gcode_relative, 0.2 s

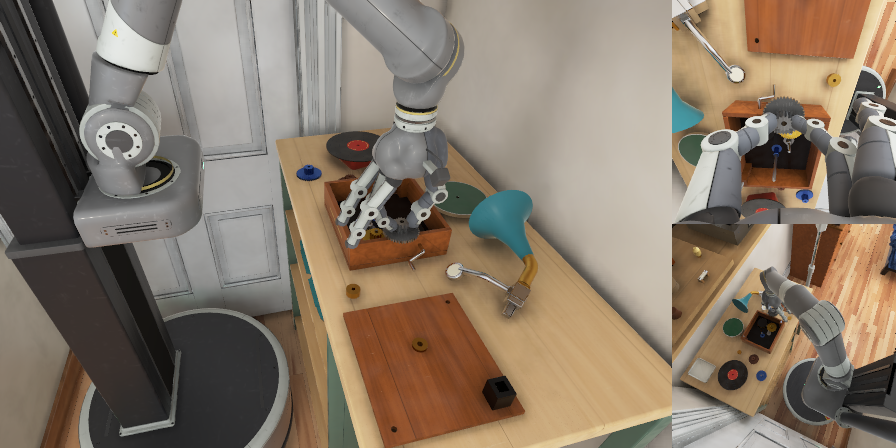R 517 -221 120, 1 0 -100, -100 -3 -1, 16, tips 0 -21 176, 30 98 175, 0 19 178, -30 99 175. Base. Camera 282 -742 550, 17 77 -62, 98 -21 1

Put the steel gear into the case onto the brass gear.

G91 G1 X-9.6 Y44.1 Z10.6 A0.0 B0.0 C0.0 S1.7
M100 (index) 0.0 -2.1 0.6
